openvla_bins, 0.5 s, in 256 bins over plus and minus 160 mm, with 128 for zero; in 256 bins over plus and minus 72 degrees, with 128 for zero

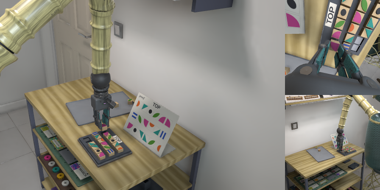R -191 130 1327, -4 88 48, -82 24 -51, 25. Base. Camera 825, 4 -88 -47

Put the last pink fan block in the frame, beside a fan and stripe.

128 130 129 128 128 128 34 128 128 128
